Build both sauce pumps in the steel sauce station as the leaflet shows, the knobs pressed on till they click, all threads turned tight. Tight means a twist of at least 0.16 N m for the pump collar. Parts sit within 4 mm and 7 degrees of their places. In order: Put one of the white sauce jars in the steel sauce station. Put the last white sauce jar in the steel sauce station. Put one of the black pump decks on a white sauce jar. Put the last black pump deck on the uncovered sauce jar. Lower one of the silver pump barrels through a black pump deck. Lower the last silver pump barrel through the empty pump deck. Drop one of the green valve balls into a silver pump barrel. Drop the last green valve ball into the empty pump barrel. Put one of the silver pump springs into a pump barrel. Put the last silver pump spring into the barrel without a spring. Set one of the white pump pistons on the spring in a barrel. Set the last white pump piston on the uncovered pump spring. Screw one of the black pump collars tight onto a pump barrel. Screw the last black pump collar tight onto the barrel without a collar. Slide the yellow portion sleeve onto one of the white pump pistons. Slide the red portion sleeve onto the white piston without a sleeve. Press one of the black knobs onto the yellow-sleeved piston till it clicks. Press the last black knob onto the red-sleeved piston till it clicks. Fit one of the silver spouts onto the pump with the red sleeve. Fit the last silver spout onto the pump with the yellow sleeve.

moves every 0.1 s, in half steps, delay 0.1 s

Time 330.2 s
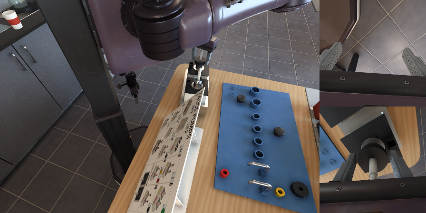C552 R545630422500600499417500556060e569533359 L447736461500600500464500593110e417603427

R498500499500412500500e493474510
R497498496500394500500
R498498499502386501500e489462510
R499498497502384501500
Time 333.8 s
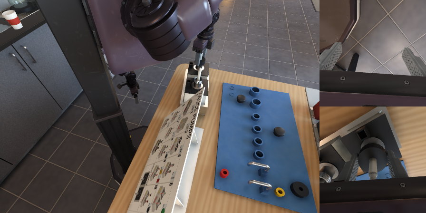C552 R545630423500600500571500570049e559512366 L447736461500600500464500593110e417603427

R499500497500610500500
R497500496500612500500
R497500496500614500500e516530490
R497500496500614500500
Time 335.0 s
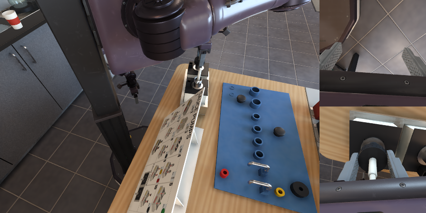C552 R545631422500600500479500402049e569533359 L447736461500600500464500593110e417603427

R498500499500612500500e499494502
R498500499502612501500e501502498
R498500499502612501500e500498500
R498500499500612500500e499502502
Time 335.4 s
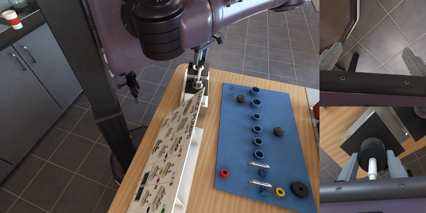C552 R545631422500600500418500443049e569533359 L447736461500600500464500593110e417603427

R498500499500612500500e498498504
R499500497500610500500
R499500497500594500500e500500500
R499500497502572501500e497488501
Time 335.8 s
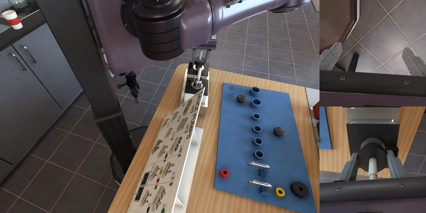C552 R545631422500600500402500522049e569534359 L447736461500600500464500593110e417603427

R499500497500540500500
R501500498500514500500
hold
hold
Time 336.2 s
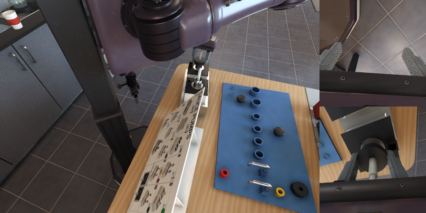C552 R545631422500600500411500545049e568532359 L447736461500600500464500593110e416603427

hold
R499500497500500500511
hold
hold
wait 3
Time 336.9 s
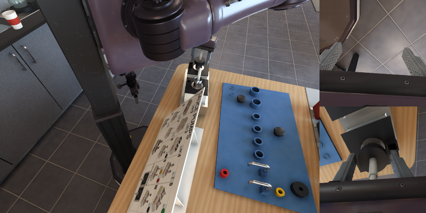C552 R545631422500600500411500546060e568532359 L447736461500600500464500593110e416603427

R499498497501486498500
R499498497501460498500
R499498497500432500500
R498498499500408500500e491470509
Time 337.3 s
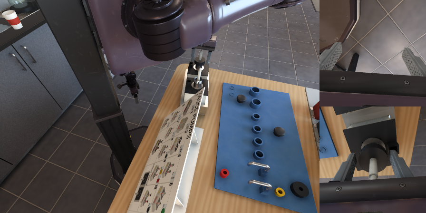C552 R545631422500600500402500518060e568530360 L447736461500600500464500593110e416603427

R499498497500396500500
R499498497500392500500
R499498497500392500500e489468510
R499498497500394500500
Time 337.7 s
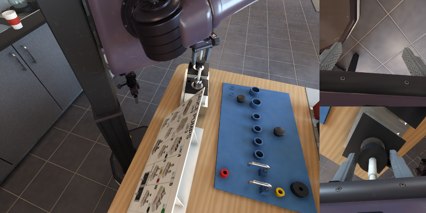C552 R545631422500600500413500450060e566525362 L447736461500600500464500593110e416603427

R499500497500394500500e485466513
R499500497500392500500
R499498497500392500500
R499498497500392500500e478466514
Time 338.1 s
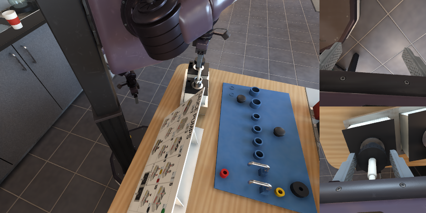C552 R545631422500600500487500401060e562516365 L447736461500600500464500593110e417603428

R499498497502394501500
R499498497502394501500
R499498497500392500500e483480512
R499500497500392500500e489488510
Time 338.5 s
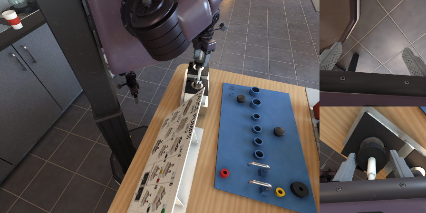C552 R545631422500600500555500417060e558511367 L447736461500600500464500593110e417603427

R499500497500394500500e496496503
R498498499500392500500e504504497
R499498497500392500500e500500500
R499498497502392501500e500498500
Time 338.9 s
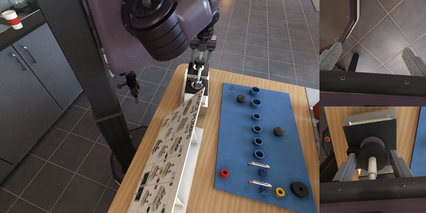C552 R545631422500600500600500494060e557510369 L447736461500600500464500593110e417603427

R499498497502392501500e499500502
R498500499500394500500e499498502
R499500497501394498500e499502502
R499498497500392500500e500500500
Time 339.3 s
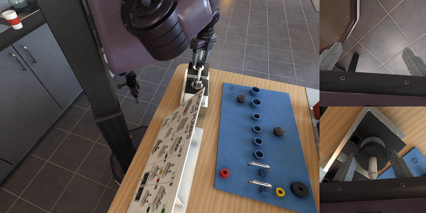C552 R545631422500600500580500560060e556509369 L447736461500600500464500593110e417603428

R499498497500402500500e500500500
R499498497500420500500e503504499
R499500497500446500500e506508496
R498498499500476500500
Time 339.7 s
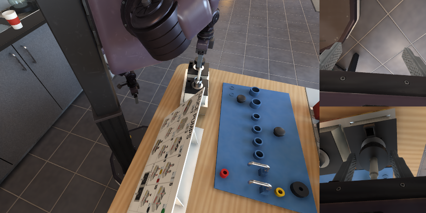C552 R545631422500600500521500598060e557510368 L447736461500600500464500593110e417603427

R499498497
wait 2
R499500497
R499500497502500501482
hold
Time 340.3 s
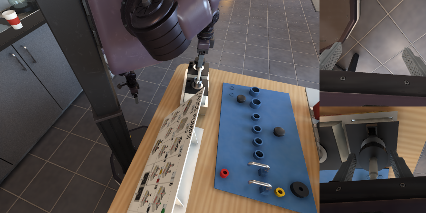C552 R545631422500600500519500598060e557510368 L447736461500600500464500593110e417603427

hold
hold
hold
hold
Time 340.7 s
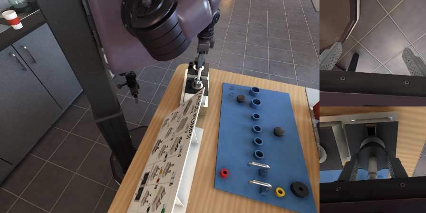C552 R545631422500600500519500598049e557510368 L447736461500600500464500593110e417603427

R499498497500504500492
R499498497500528500500
R499498497501556498500
R499498497501580498500
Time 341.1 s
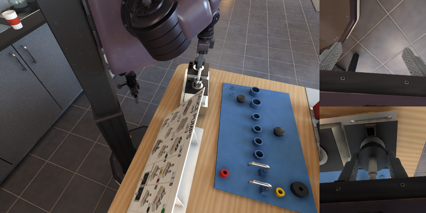C552 R545631422500600500533500594048e559512367 L447736461500600500464500593110e417603427

R499500497500598500500
R499500497500606500500
R499500497500608500500
R499500497500608500500
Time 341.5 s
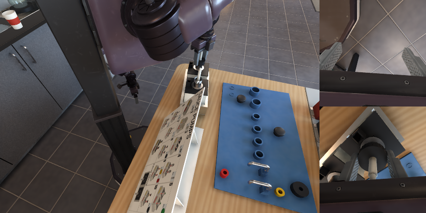C552 R545631422500600500588500547048e564519364 L447736461500600500464500593110e417603427

R499498497500608500500
R499498497500608500500
R498500499501608498500e511528492
R498500499501608498500
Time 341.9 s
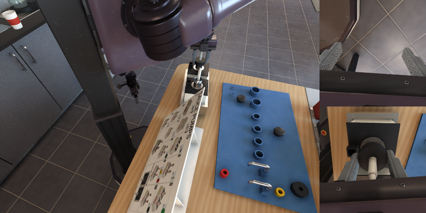C552 R545631422500600500595500467048e567527361 L447736461500600500464500593110e417603427

R498498499500608500500
R499498497500606500500
R501498498500608500500e505524494
R499498497502608501500e501506498
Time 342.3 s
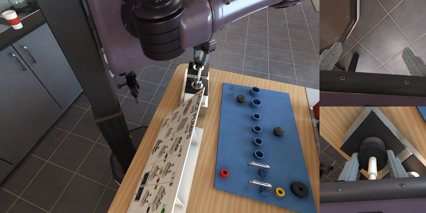C552 R545631422500600500541500409048e569533359 L447736461500600500464500593110e416603427

R499500497501608498500e500504500
R499500497500608500500e498496504
R499498497500608500500
R499498497500608500500e499496502
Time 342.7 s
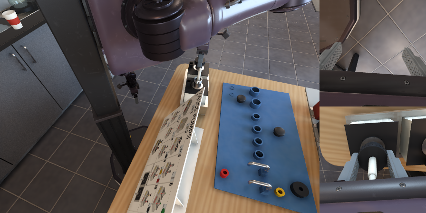C552 R545631422500600500461500408048e569534359 L447736461500600500464500593110e417603428

R499498497500608500500e499498502
R499498497500608500500e500500500
R499498497500608500500e499500502
R499498497500608500500e499498502
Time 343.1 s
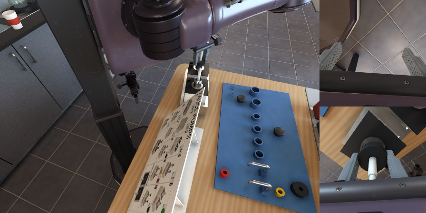C552 R545632422500600500406500466048e569533359 L447736461500600500464500593110e417603427

R499498497500604500500e499498502
R497498496500590500500
R497498496500568500500
R499498497502538501500
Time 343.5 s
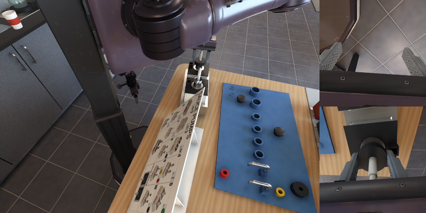C552 R545632422500600500407500537048e569535359 L447736461500600500464500593110e417603428

hold
R499498497500502500500
hold
R497498496500500500512
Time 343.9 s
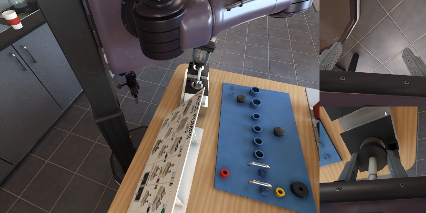C552 R545632422500600500411500546048e569536358 L447736461500600500464500593110e417603428

hold
hold
R499498497
R499498497500496500500
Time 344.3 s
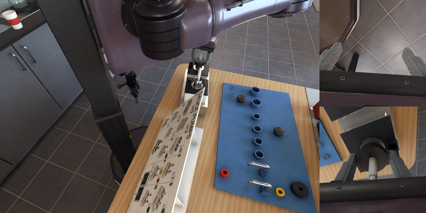C552 R545632422500600500411500546060e569536358 L447736461500600500464500593110e417603428

R499500497500472500500
R498500499500442500500e494478508
R498498499501414498500
R497498496501394498500
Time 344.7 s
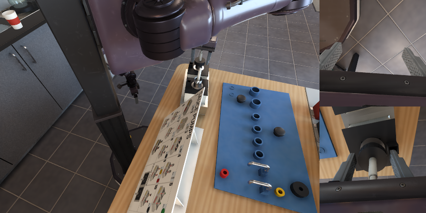C552 R545632422500600500402500517060e568532360 L447736461500600500464500593110e416604427

R497498496500386500500
R499498497500386500500e490466511
R501500498500386500500
R499500497500384500500e484460515
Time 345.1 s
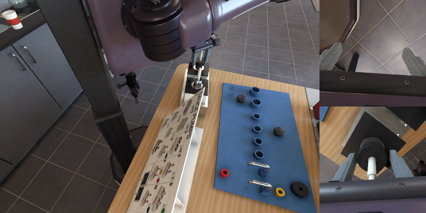C552 R545631422500600500422500437060e566525362 L447736461500600500464500593110e417603428

R499498497500384500500
R499498497501386498500
R499498497501386498500
R499498497500386500500e475462519
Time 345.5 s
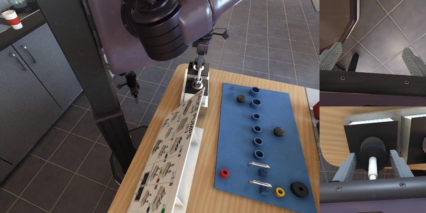C552 R545632422500600500488500401060e563519364 L447736461500600500464500593110e417603428

R499498497500386500500
R499498497500384500500
R499500497500384500500
R499500497500386500500e488484507
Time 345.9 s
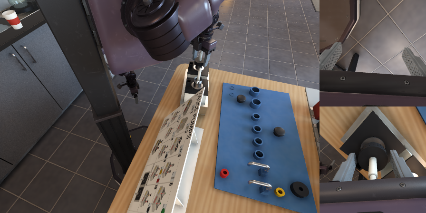C552 R545632422500600500569500427060e558512368 L447736461500600500464500593110e417603427

R499498497500386500500e501500498
R499498497500386500500e504502497
R499498497500386500500e504502497
R499498497500384500500e503502499
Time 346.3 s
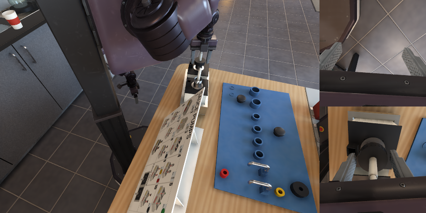C552 R545632422500600500599500517060e557510369 L447736461500600500464500593110e417603427

R498500499500384500500e503504499
R499500497500388500500e503502499
R499498497500404500500e500500500
R499498497500426500500
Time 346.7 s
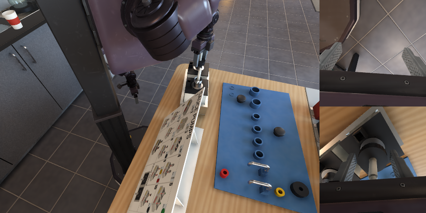C552 R545632422500600500553500585060e557510369 L447736461500600500464500593110e417603428

R497500496500460500500
R499498497500488500500
hold
hold
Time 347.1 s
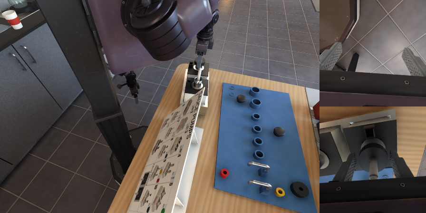C552 R545632422500600500529500596060e556509369 L447736461500600500464500593110e417603428

R499500497500500500482
hold
hold
hold
hold
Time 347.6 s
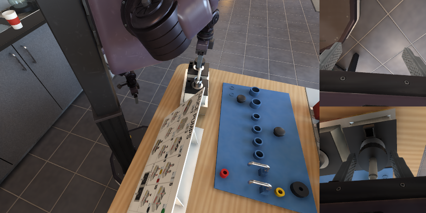C552 R545632422500600500529500596060e556509369 L447736461500600500464500593110e417603428

hold
R499498497500504500500
R499498497500528500500
R499498497502556501492
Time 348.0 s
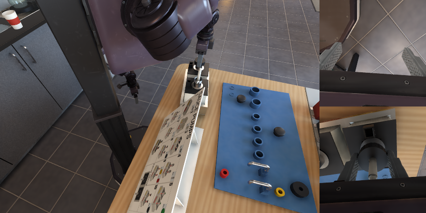C552 R545632422500600500533500594049e557510369 L447736461500600500464500593110e417603428

R499498497502580501500
R499498497500598500500
R499500497500606500500
R499498497500608500500
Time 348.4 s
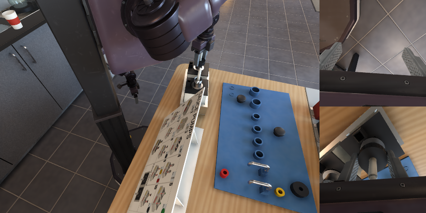C552 R545632422500600500577500564049e560514366 L447736461500600500464500593110e417603427

R499498497500608500500
R499498497500608500500e514530489
R499498497500606500500
R499498497500606500500
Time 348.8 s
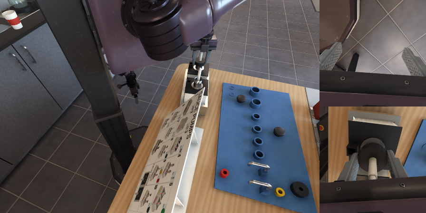C552 R545632422500600500597500477049e566524362 L447736461500600500464500593110e416603427

R498498499501608498500
R499498497500608500500
R499498497500608500500e508528493
R499498497500608500500
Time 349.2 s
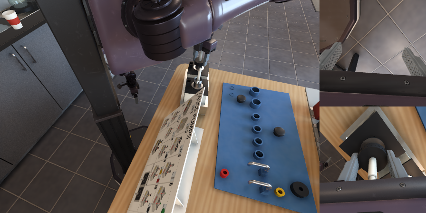C552 R545632422500600500550500413049e568531360 L447736461500600500464500593110e416603427

R499498497500608500500
R499498497500608500500e499506502
R499498497500608500500
R499498497500604500500e499496502
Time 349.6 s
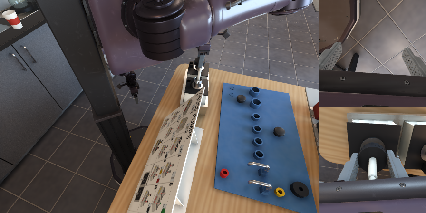C552 R545632422500600500471500404049e569535359 L447736461500600500464500593110e416604427

R499498497500588500500e498492504
R498498499500570500500
R497498496500554500500
R499498497500542500500e500498500
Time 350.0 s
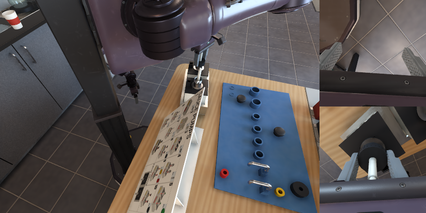C552 R545632422500600500421500439049e569535359 L447736461500600500464500593110e417603428

R499498497500536500500e494480508
R499498497500534500500
R499498497500534500500
R499498497500534500500
